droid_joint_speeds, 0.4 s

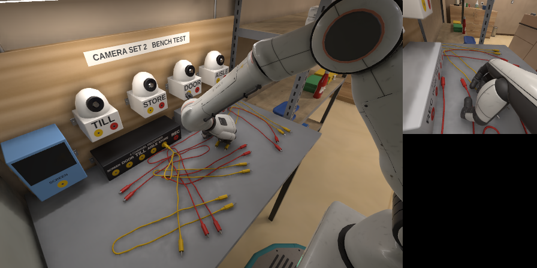R joints -6 36 101 145 -71 7, 669 -122 800, 41 -21 -89, -45 -89 0, 14, tips 24 42 155, 25 92 156, 9 62 105, -14 57 94, -30 56 85. Torso joints 438. Base. Camera 240 401 1344, 55 -55 -63, -71 -71 0

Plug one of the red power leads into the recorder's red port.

[0.06, 0.18, -0.32, 0.27, -0.33, 0.23, 0.90, 0.000, 0.000, 0.000, 0.000, 0.000, 0.000, 0.000, 0.000, 0.000, 0.000, 0.000, 0.000, 0.000, 0.000, 0.000, 0.000, 0.000, 0.000, 0.000]
